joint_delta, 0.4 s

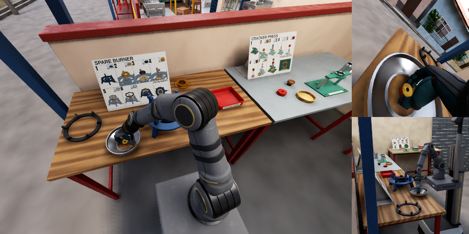R joints -6 30 28 110 33 15 -69, 421 301 835, 0 0 -100, 40 92 0, 36, tips 13 14 104, 18 63 106, 3 62 105. Torso joints 489. Base. Camera 14 139 1456, 62 -17 -77, -27 -96 0

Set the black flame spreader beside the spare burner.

R494480493500497517514505t500499500i500503500m500504501
